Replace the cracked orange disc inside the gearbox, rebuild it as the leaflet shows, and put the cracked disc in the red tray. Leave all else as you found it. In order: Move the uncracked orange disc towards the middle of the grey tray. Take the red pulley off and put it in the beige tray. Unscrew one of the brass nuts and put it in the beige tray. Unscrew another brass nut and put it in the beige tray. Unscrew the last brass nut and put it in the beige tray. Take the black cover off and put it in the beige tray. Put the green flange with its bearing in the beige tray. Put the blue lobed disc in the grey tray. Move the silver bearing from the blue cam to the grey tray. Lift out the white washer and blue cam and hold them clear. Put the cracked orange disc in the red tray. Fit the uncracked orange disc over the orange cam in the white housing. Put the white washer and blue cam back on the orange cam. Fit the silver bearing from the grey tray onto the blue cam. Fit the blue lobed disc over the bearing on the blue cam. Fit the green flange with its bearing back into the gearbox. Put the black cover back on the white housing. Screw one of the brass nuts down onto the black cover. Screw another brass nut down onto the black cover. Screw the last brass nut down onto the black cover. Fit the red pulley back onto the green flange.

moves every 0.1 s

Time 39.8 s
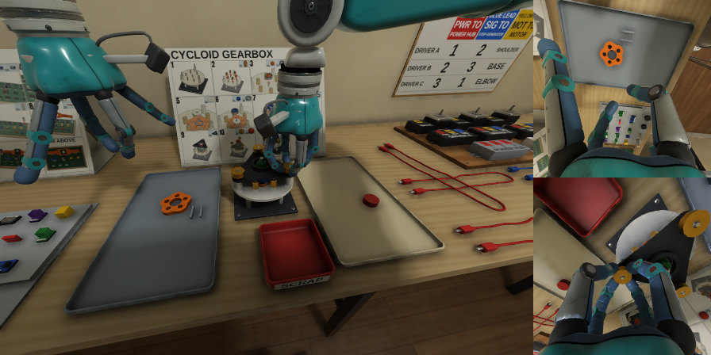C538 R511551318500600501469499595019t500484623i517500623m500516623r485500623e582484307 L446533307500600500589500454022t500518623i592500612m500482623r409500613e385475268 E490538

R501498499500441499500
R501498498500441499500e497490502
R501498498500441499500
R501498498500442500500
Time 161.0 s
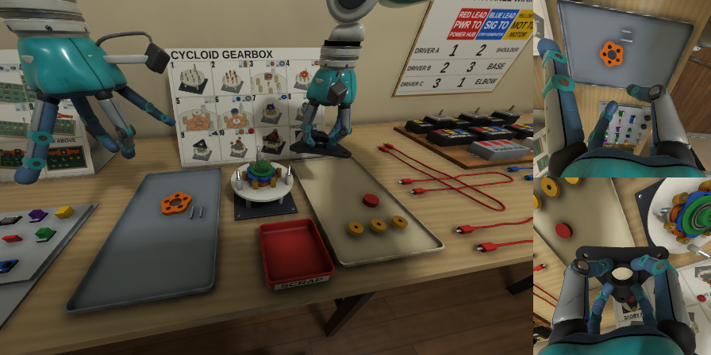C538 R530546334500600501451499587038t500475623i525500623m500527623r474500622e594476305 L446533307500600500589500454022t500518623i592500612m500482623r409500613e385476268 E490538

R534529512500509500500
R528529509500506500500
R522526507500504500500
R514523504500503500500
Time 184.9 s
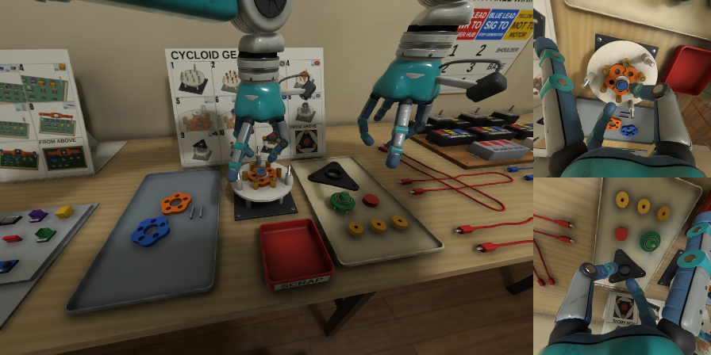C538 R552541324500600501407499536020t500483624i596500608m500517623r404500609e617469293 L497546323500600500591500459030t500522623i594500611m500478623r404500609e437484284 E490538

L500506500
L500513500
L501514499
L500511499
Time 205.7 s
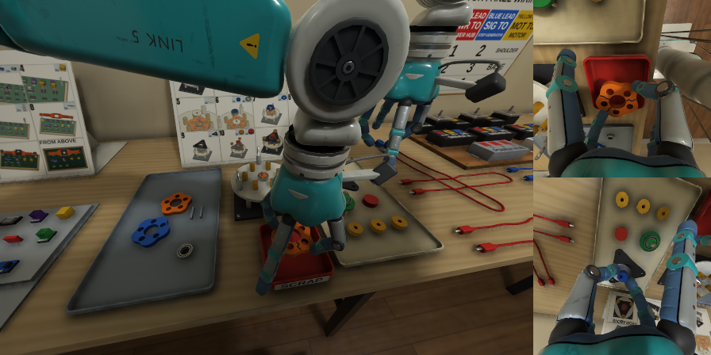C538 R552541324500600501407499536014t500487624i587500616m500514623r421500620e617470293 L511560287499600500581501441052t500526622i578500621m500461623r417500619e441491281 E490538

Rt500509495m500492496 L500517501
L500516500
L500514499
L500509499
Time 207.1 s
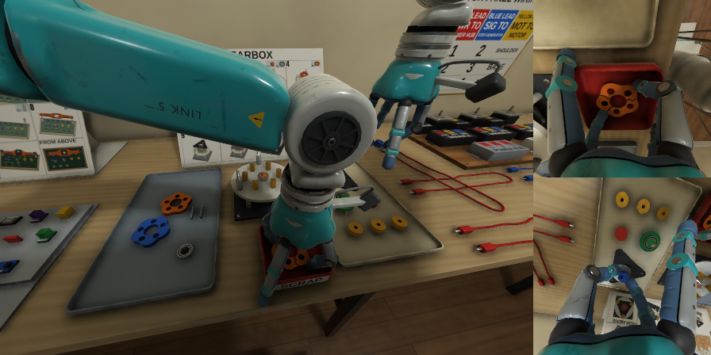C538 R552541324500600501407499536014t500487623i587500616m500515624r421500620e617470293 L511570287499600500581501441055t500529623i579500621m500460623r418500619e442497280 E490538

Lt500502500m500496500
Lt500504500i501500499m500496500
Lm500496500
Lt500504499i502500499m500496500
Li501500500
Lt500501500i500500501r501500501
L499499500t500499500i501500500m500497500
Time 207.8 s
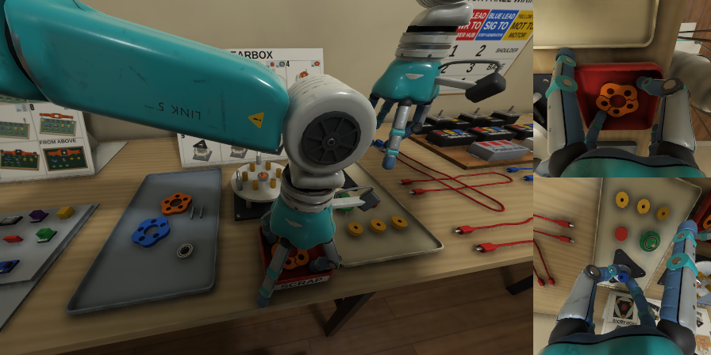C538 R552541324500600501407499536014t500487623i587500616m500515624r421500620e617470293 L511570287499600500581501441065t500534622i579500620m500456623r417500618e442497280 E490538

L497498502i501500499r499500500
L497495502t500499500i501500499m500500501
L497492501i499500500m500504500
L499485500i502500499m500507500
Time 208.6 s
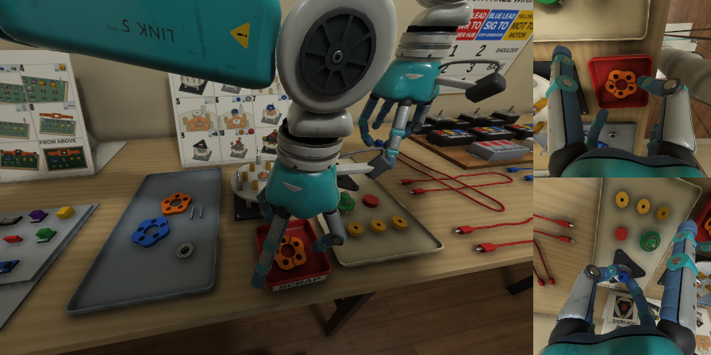C538 R552541324500600501407499536014t500487623i587500616m500515624r421500620e617470293 L510555288500600500581501441063t500537623i585500617m500460623r416500618e439488282 E490538

L484458507500490500500i508500494r492500494
L472469513500484500500i507500494r490500492
L462485519500478500500i505500496
L456496521500475500500i504500497e459503496
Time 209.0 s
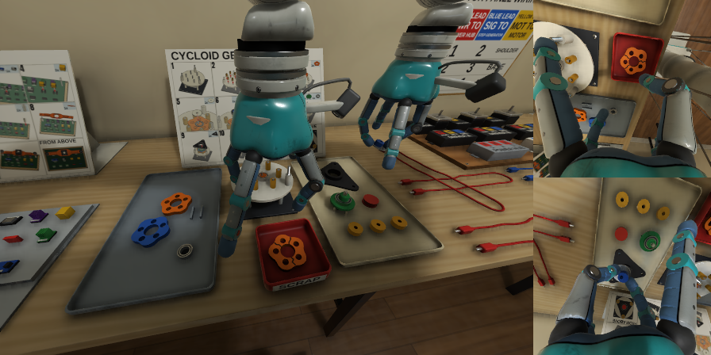C538 R552541324500600501407499536014t500487623i587500616m500515624r421500620e617470293 L501542293500600501590500457065t500539623i593500611m500461623r407500611e427481284 E490538

L454499522500474500500
L454499522500473501500r499500499
L455499522500473501500
L455499522500474500500
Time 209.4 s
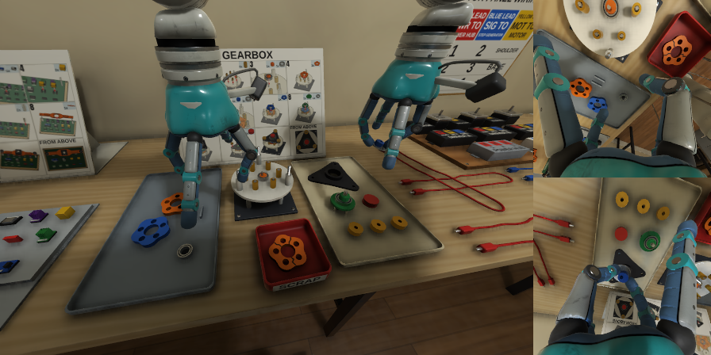C538 R552541324500600501407499536014t500487623i587500616m500515624r421500620e617470293 L478542304499600501600501501065t500539623i596500609m500461623r404500609e410482280 E490538

L455499522500474500500
L456502521500474500500
L458508521500475500500
L465519517500480501500
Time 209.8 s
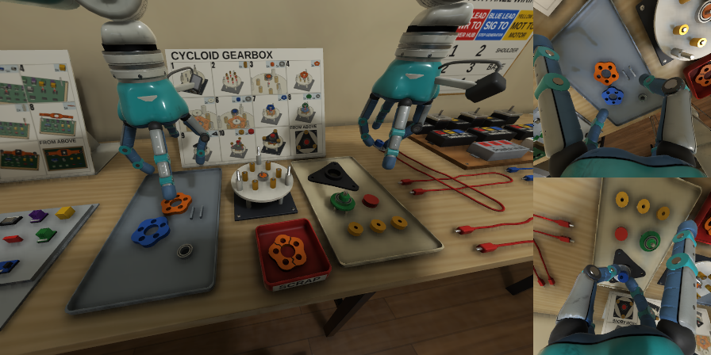C538 R552541324500600501407499536014t500487623i587500616m500515624r421500620e617470293 L461543312500600500594500535065t500539623i596500609m500461623r405500609e398482275 E490538

L479531510500488501500
L490535504501494500500
L495531501
L497520500500499500500
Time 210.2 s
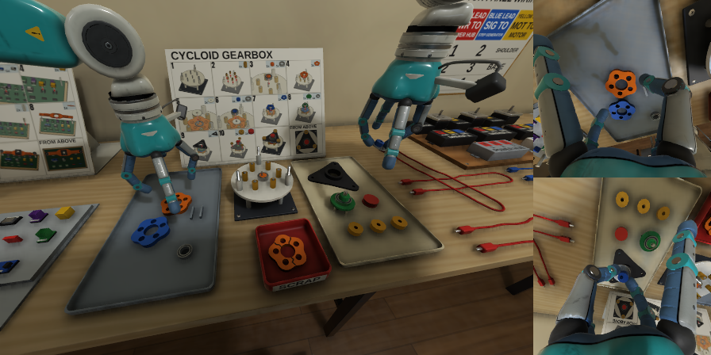C538 R552541324500600501407499536014t500487623i587500616m500515624r421500620e617470293 L452558317500600500586500551065t500539623i596500609m500461623r405500609e396490273 E490538

hold
hold
hold
hold
hold
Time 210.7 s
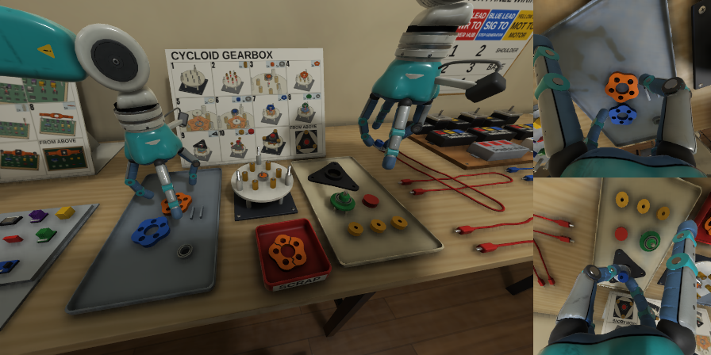C538 R552541324500600501407499536015t500487623i587500616m500515624r421500620e617470293 L452560317500600500586500551065t500539623i596500609m500461623r405500609e397491273 E490538

hold
Rt500507496m500490496
L500499499
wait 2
L501506498
L501512496
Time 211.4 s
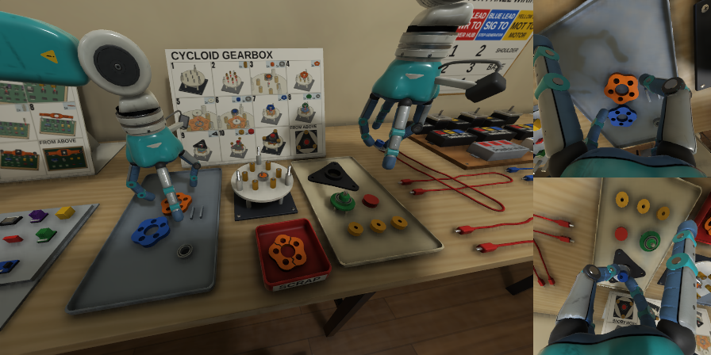C538 R552541324500600501407499536015t500487623i587500616m500515624r421500620e617470293 L452562317500600500586500551065t500539623i596500609m500461623r405500609e397491273 E490538

L500513496
L500511497
L501510498
L501508499
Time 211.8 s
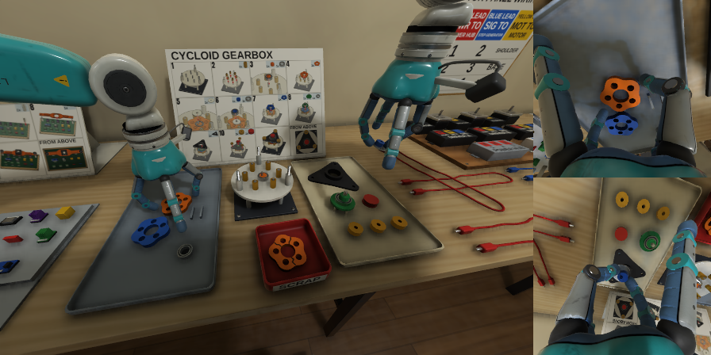C538 R552541324500600501407499536015t500487623i587500616m500515624r421500620e617470293 L452567316500600500586500551065t500539623i596500609m500461623r405500609e398495272 E490538

L500506500
L500504499
L500502499
hold
hold
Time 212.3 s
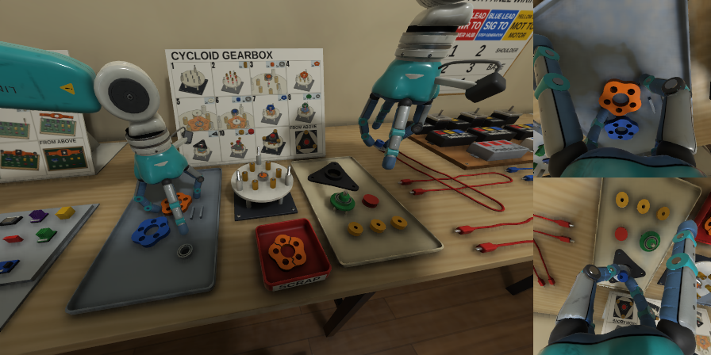C538 R552541324500600501407499536015t500487623i587500616m500515624r421500620e617470294 L452570316500600500586500551065t500539623i596500609m500460623r405500609e398496272 E490538

Lt500495500m500505500
hold
Lt500495500
Lt500494500m500505500
Lm500505500
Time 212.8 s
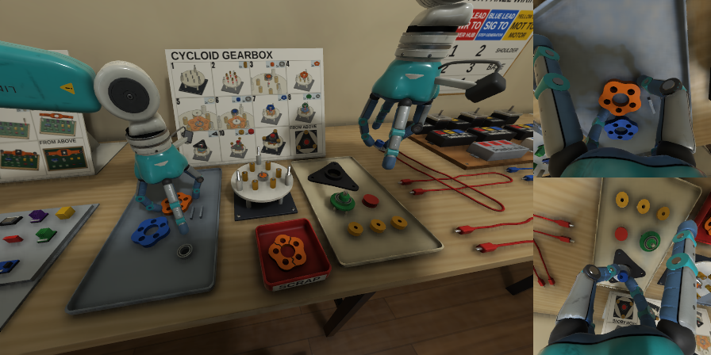C538 R552541324500600501407499536015t500487623i587500616m500515624r421500620e617470293 L452569316500600500586500551058t500535624i596500609m500464623r405500609e398496272 E490538

Lt500494499m500505500
Lt500496499m500500501
Lt500490497i499500501m500512497r501500500
Lt500482494i497500503m500524491r503500502
Lt500476490i494500505m500533485r505500504
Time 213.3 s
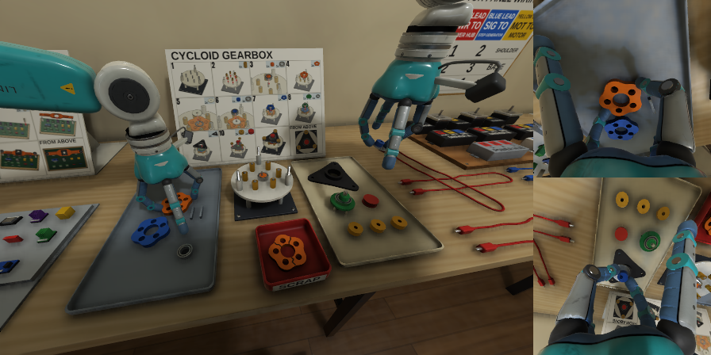C538 R552541324500600501407499536015t500487623i587500616m500515624r421500620e617470293 L452570316500600500586500551053t500533623i595500610m500466623r407500612e398496272 E490538

L500499499i494500505r505500504
L499495499t500476490i494500504r504500503
L499491499t500477491i495500504
L500487499i494500504r502500501
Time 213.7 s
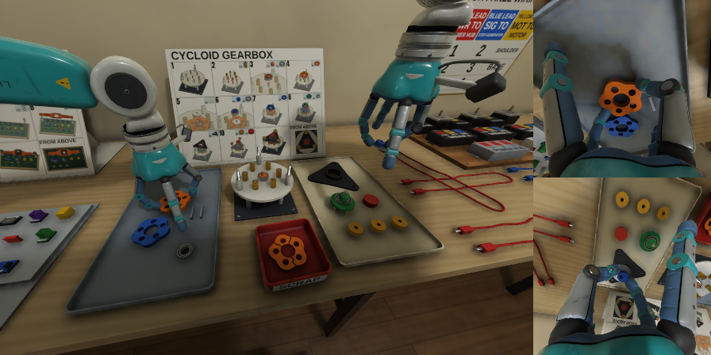C538 R552541324500600501407499536015t500487623i587500616m500515624r421500620e617470293 L452568316500600500586500551051t500532623i588500615m500467622r414500617e398495272 E490538

L501486499i494500504
L500485500i496500502
L500488499i497500502r498500499
L500493499i497500502
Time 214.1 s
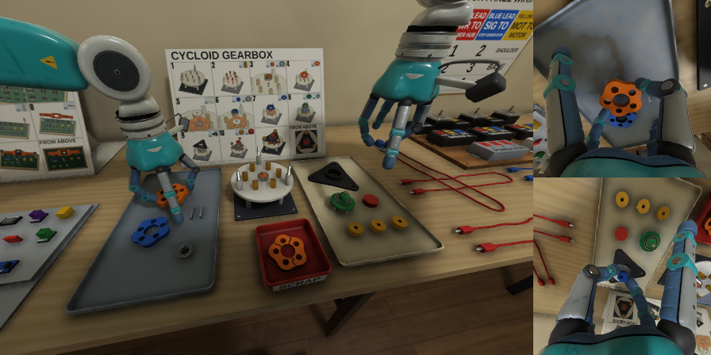C538 R552541324500600501407499536015t500487623i587500616m500515624r421500620e617470293 L452563316500600500586500551051t500532623i583500619m500467622r418500619e397492272 E490538

hold
hold
Li500500499m500532485
L500493499
L501483499i500500499
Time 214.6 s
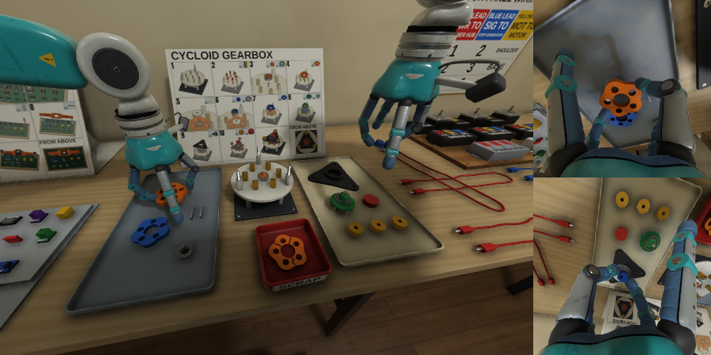C538 R552541324500600501407499536015t500487623i587500616m500515624r421500620e617470293 L452562316500600500586500551051t500532623i580500620m500467622r415500618e396491272 E490538

L504472500i496500502
L508464501500499500500
L518464502500497500500
L530469505500494500500
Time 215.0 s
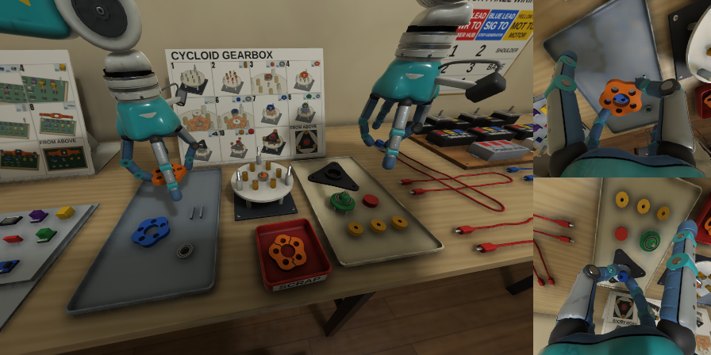C538 R552541324500600501407499536015t500487623i587500616m500515624r421500620e617470293 L455550316500600500585500552051t500532623i577500621m500467622r415500618e398485275 E490538

L540479507500493500500
L546489508500492500500
L549496507500491500500
L549499508501491500500
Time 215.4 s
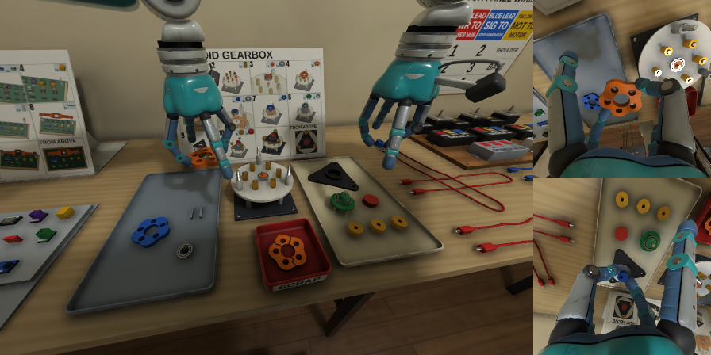C538 R552541324500600501407499536015t500487623i587500616m500515624r421500620e617470293 L475543320500600500578500563051t500532623i576500622m500467622r415500618e414483281 E490538

L546500508501492500500
L543499507501493500500
L535502505501494500500
L526508503501495500500
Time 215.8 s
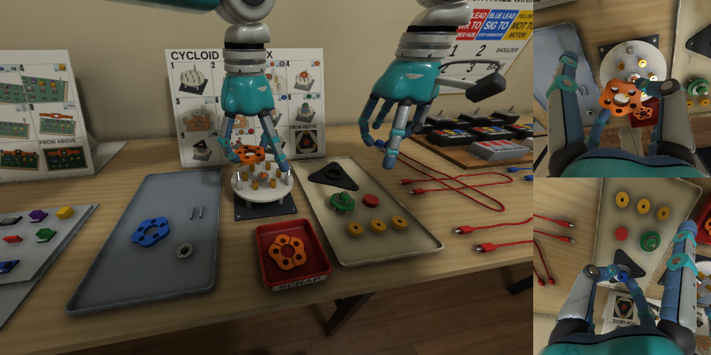C538 R552541324500600501407499536015t500487623i587500616m500515624r421500620e617470293 L494544323500600500570500571051t500532623i576500622m500467622r415500618e433483284 E490538

L516514502500497500500
L508517501
L503514500
L501506499
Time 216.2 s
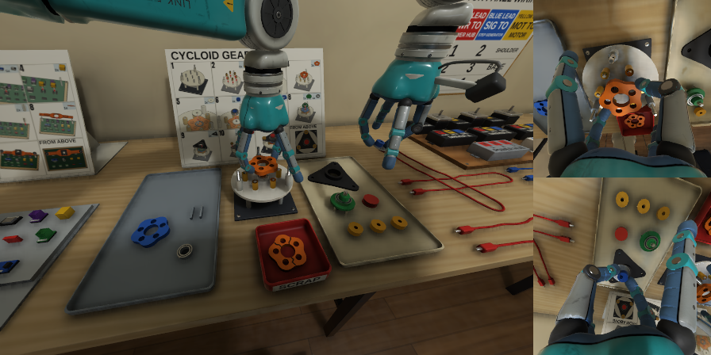C538 R552541324500600501407499536015t500487623i587500616m500515624r421500620e617470293 L498551324499600500568501573051t500532623i576500622m500467622r415500618e440487283 E490538

L499500499501499500500
hold
hold
hold
hold
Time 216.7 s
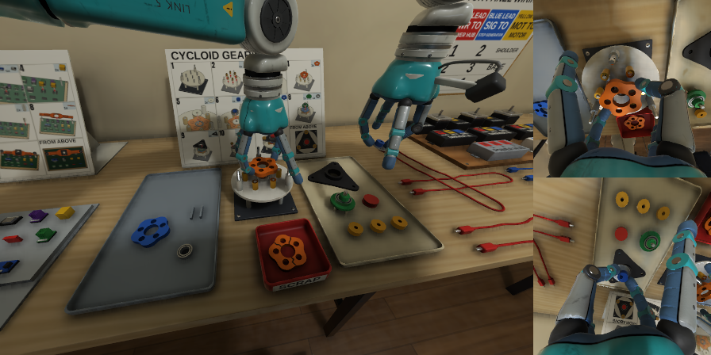C538 R552541324500600501407499536015t500487623i587500616m500515624r421500620e617470293 L498551324499600501568500574051t500532623i576500622m500467622r415500618e439487283 E490538

hold
L501502499
L501506499
L501506499
L500504500
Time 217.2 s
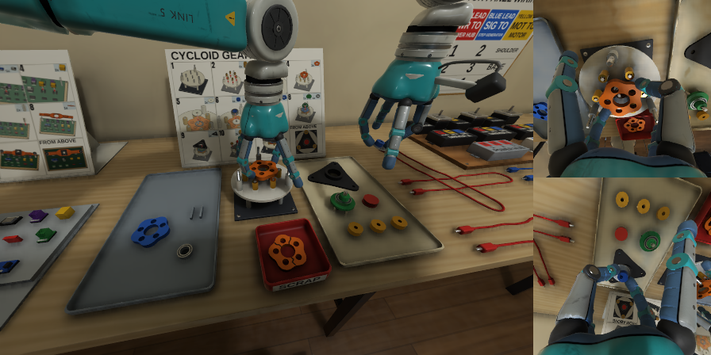C538 R552541324500600501407499536015t500487623i587500616m500515624r421500620e617470293 L498553324499600501568500574051t500532623i576500622m500467622r415500618e440488282 E490538

hold
hold
hold
hold
hold
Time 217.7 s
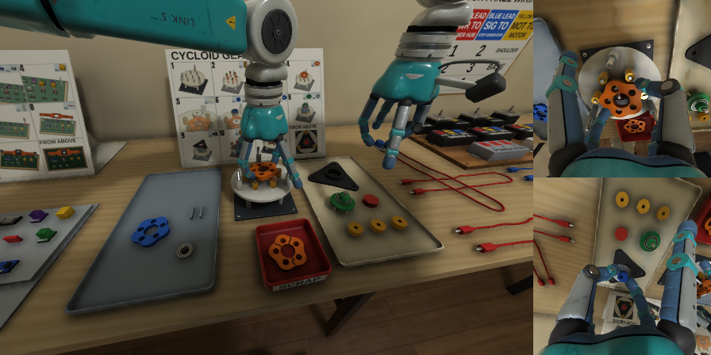C538 R552541324500600501407499536015t500487623i587500616m500515624r421500620e617470293 L498554324499600501568500574051t500532623i576500622m500467622r415500618e440489282 E490538

L500498499
L499497500
hold
L499499500
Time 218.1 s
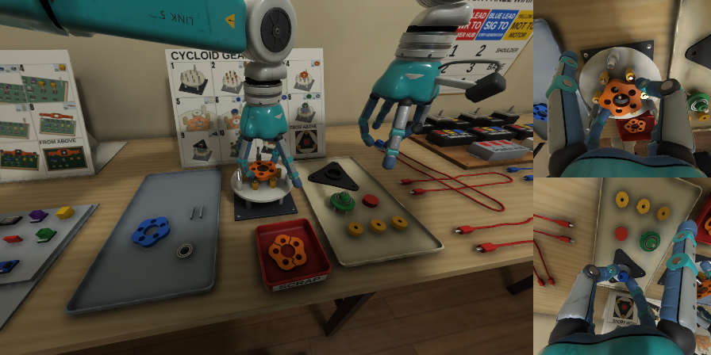C538 R552541324500600501407499536015t500487623i587500616m500515624r421500620e617470293 L498553324499600501568500574051t500532623i576500622m500467622r415500618e440488282 E490538

hold
L499500499
L500499498
hold
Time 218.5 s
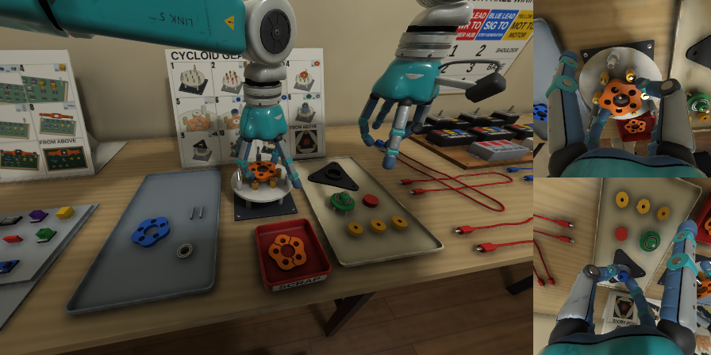C538 R552541324500600501407499536015t500487623i587500616m500515624r421500620e617470293 L498554324499600501568500574051t500532623i576500622m500467622r415500618e440489282 E490538

L501499499
L501499500
L501499501
hold
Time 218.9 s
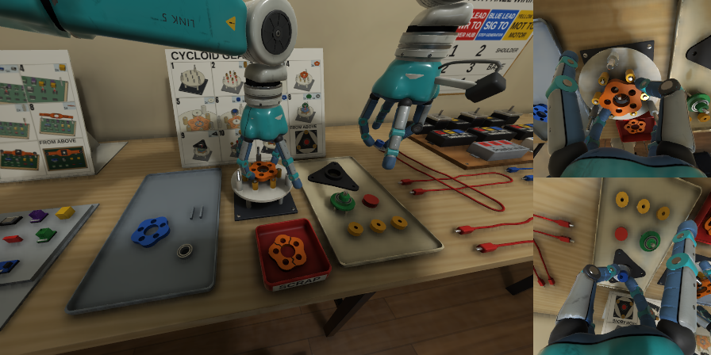C538 R552541324500600501407499536015t500487623i587500616m500515624r421500620e617470293 L498554325499600501568500574051t500532623i576500622m500467622r415500618e441489282 E490538

L499498500
hold
L499499499
L500499498
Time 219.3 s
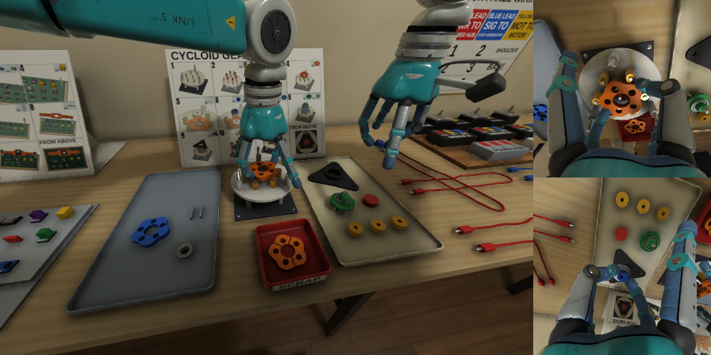C538 R552541324500600501407499536015t500487623i587500616m500515624r421500620e617470293 L498554325499600501568500573051t500532623i576500622m500467622r415500618e440489282 E490538

hold
hold
hold
L500502499
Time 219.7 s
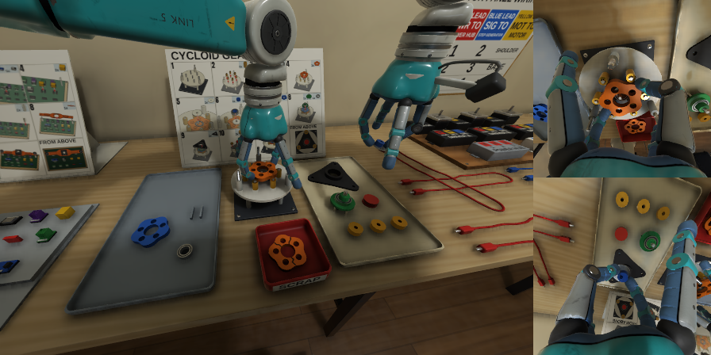C538 R552541324500600501407499536015t500487623i587500616m500515624r421500620e617470293 L498554324499600501568500574051t500532623i576500622m500467622r415500618e440489282 E490538

L501505499
L501505499
L501502499
hold
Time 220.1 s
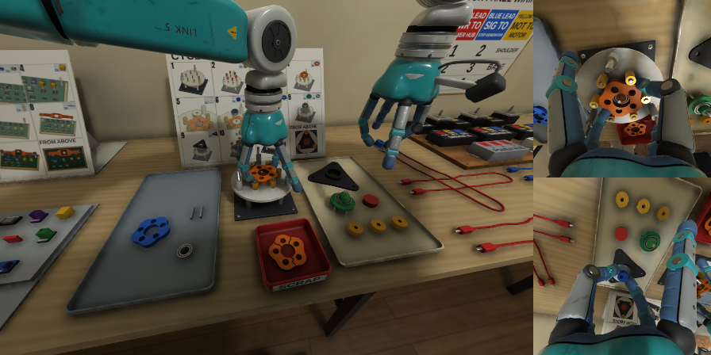C538 R552541324500600501407499536015t500487623i587500616m500515624r421500620e617470293 L498556324499600501568500574051t500532623i576500622m500467622r415500618e441490282 E490538

L499500499
L500500499
hold
hold
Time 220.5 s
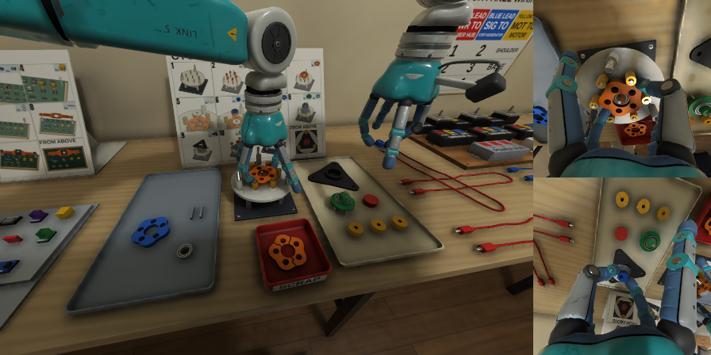C538 R552541324500600501407499536015t500487623i587500616m500515624r421500620e617470293 L498556324499600501568500574051t500532623i576500622m500467622r415500618e441490282 E490538

L500498500
hold
L500499498
L500499498
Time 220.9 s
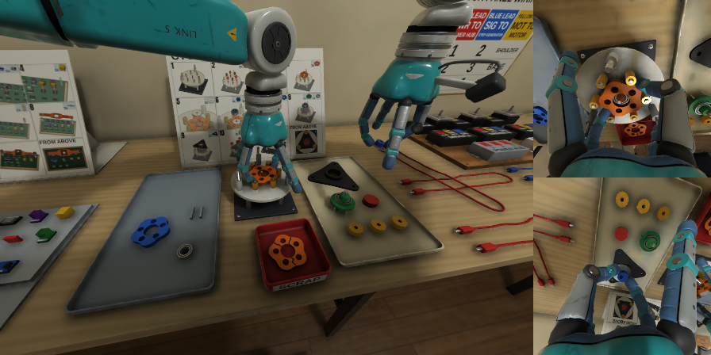C538 R552541324500600501407499536015t500487623i587500616m500515624r421500620e617470293 L498557324499600501568500574051t500532623i576500622m500467622r415500618e441490282 E490538

L501499500
L501499500
L500499499
hold
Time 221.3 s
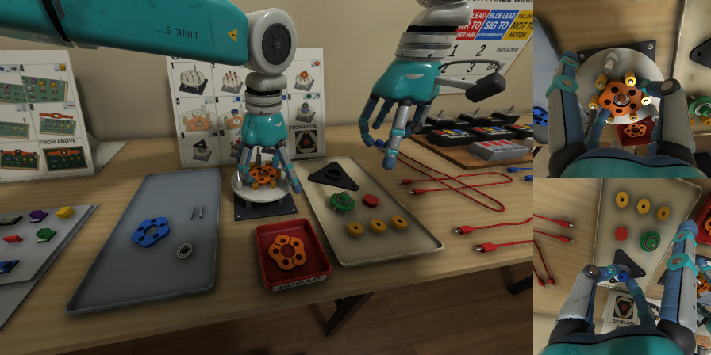C538 R552541324500600501407499536015t500487623i587500616m500515624r421500620e617470293 L498557324499600501568500574051t500532623i576500622m500467622r415500618e441490282 E490538

hold
hold
L500500499
Rt500507497m500489496 L500501499
L500501499
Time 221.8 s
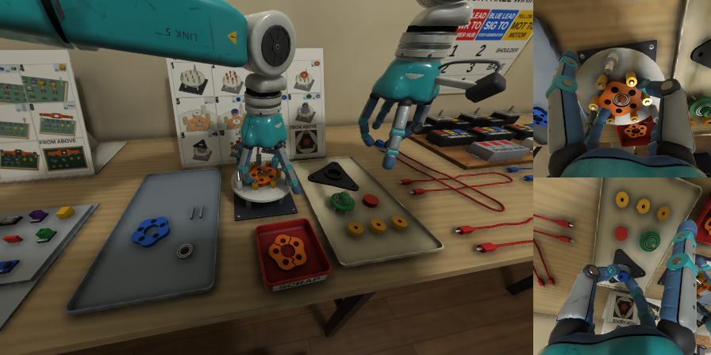C538 R552541324500600501407499536015t500487624i587500616m500515624r421500620e617470293 L498557324499600501568500574051t500532623i576500622m500467622r415500618e441490282 E490538

L500501499
hold
hold
hold
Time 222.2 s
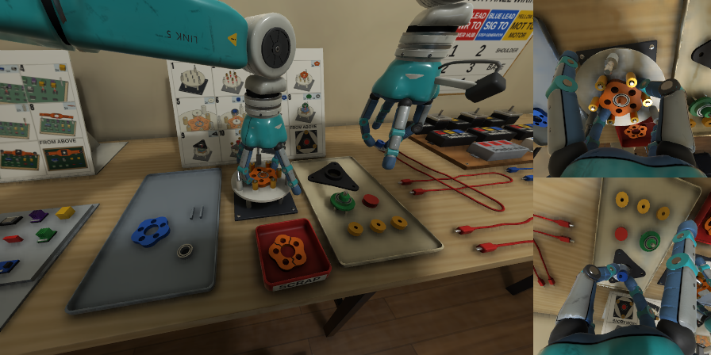C538 R552541324500600501407499536014t500486624i587500616m500513624r421500620e617470293 L498558324499600501568500574051t500532623i576500622m500467622r415500618e441491282 E490538

Lt500488497m500518495
Lt500501500m500501500
Lt500501500m500499500
Lt500502500m500497500
Lt500502500
Lm500498500
hold
Lm500498500
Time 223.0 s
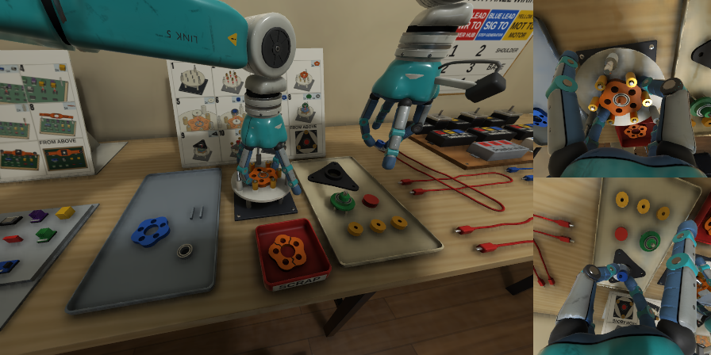C538 R552541324500600501407499536014t500486624i587500616m500513624r421500620e617470293 L498558324499600501568500574057t500535623i576500622m500465622r415500618e441491282 E490538

L500494499t500502500
L500483499m500498500
R494499497500498500500 L498473499i501500499
R484499494500495500500 L494468498500501500500i510500494r494500496
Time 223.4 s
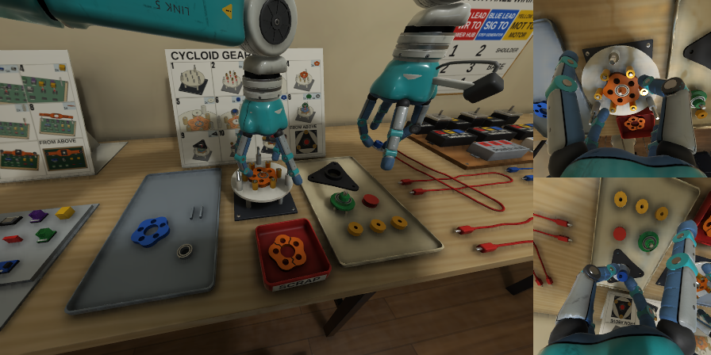C538 R550541323500600501406499534014t500486624i587500616m500513624r421500620e616470294 L498550324499600501568500573061t500537623i577500621m500463622r415500618e439487283 E490538

R473499491500493499500e479501514 L484471496500502500500i513500492m500500501r492500494
R464499489500491499500 L471478493500504500500t500501500i514500491r494500496
R457500487500489500500 L460485490499505500500i511500492
R453500485500488500500 L454491488499506500500i508500494r496500497
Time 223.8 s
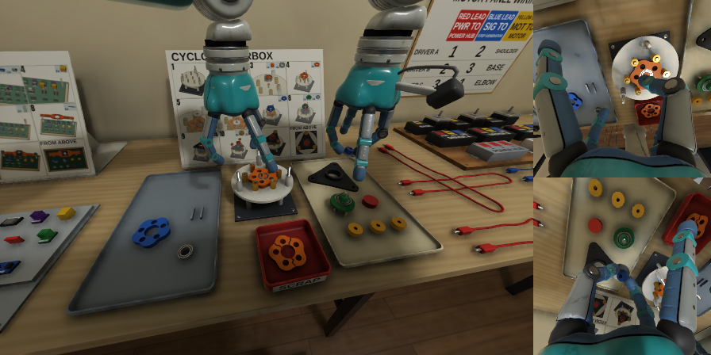C538 R534542318500600500402500520014t500486624i587500616m500513624r421500620e605472301 L484542321500600501572500569062t500538623i592500612m500463623r409500613e425482283 E490538

R452500484500487500500 L452493488500506500500i505500496r495500496e450501491
R451500485500487500500e457506515 L451493488500506500500m500499500r495500496
R451500485500488500500t500509496m500492496e454502513 L452493488499507500500i502500499
R451499485501488501500 L452493488499507500500
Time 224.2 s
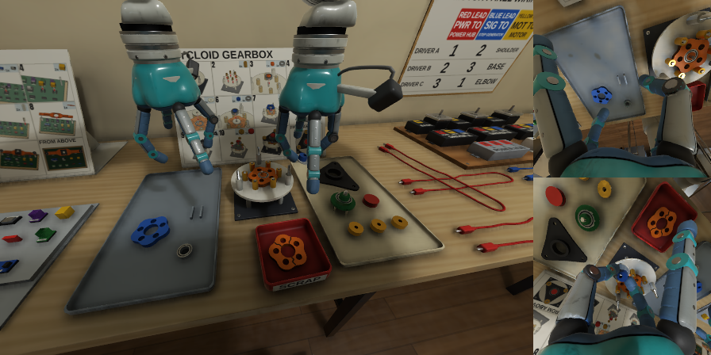C538 R512541311500600500400500501014t500486624i587500616m500514624r421500620e586473308 L463538316500600501579500561062t500538623i596500608m500462623r405500610e404480278 E490538

R451500484500487500500 L451494488499506501500
R451498485500487500500 L452493489500506500500
R452499485501487500500 L453494488500506500500
R451500485501487501500 L452493488500507500500
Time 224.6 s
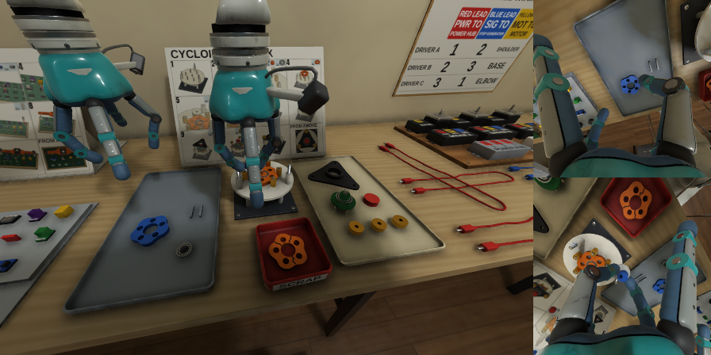C538 R490541305500600501402500481014t500486624i587500616m500514624r421500620e565475309 L441536311500600501584500554062t500538623i596500609m500462623r405500610e386478268 E490538

R451500484500487501500 L452493488499507500500
R451500484500488500500 L452493489499506500500
R454507486501489500500 L454493489500506501500
R461520488501490501500e459512484 L456494489500506501500
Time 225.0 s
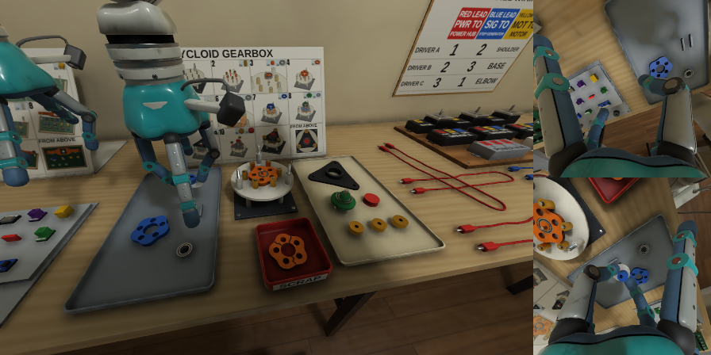C538 R469544298500600501407501464014t500486624i587500616m500514624r421500620e543478304 L420534306499600501589500545062t500538623i596500609m500462623r405500610e372474255 E490538

R474530492500493501500e472516486 L462495490500505500500
R489535497 L470495493500504500500
R498534499 L481497495
R500528500 L492497498
